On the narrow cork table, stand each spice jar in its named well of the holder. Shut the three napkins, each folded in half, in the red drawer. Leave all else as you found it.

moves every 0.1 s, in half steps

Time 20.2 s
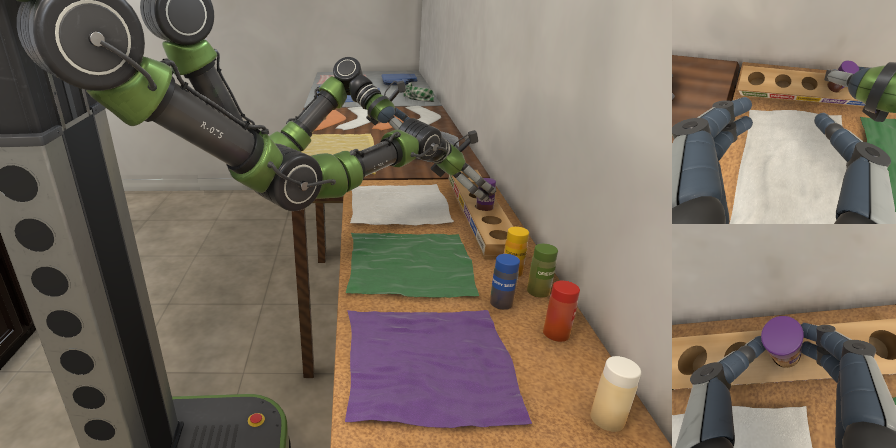C527 R588614521577564498498499400035t500473645i512524646m488525647e478577449 L551593558577564499498500400069t500543646i512457646m488457646e447601533

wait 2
Rt500506499i500495499m500494499
Rt500501500i500499500m500499500
Rt500498500i500501500m500501500
Rt500497500i500503500m500503500
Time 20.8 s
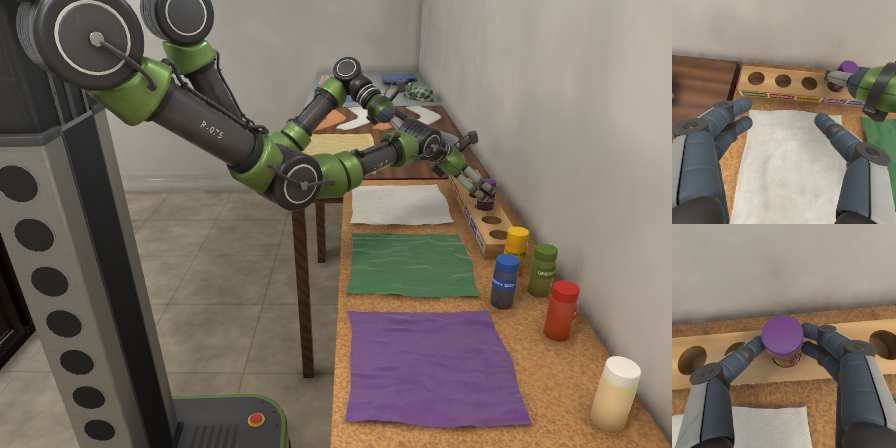C527 R588614521577564498498500400038t500471645i512525647m488527647e479577449 L551593557577564499498500400069t500543646i512457646m488457646e447601533

Rt500496500i500504500m500504500
Rt500492500i500510500m500508500
Rt500495500
Rt500496500i500506500
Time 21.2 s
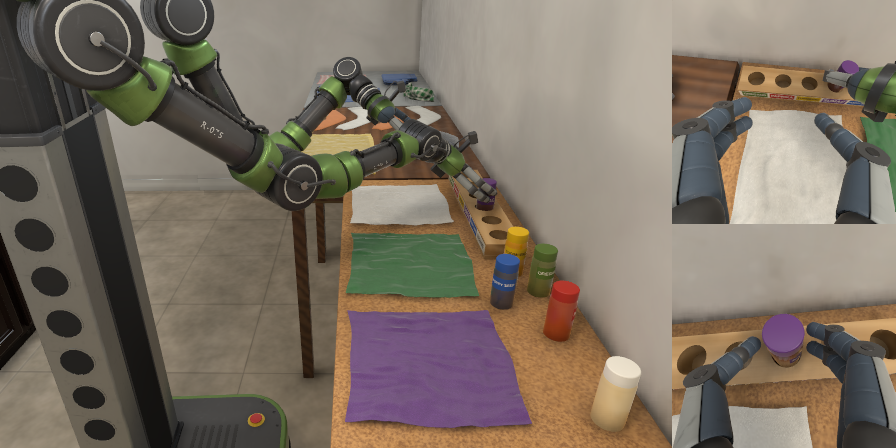C527 R588615521577564498498500400052t500465645i512534647m488534647e479577449 L551593558577564499498500400069t500543646i512457646m488457646e447601533

hold
hold
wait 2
R488482498t500499501i500501500m500501500
R478466497
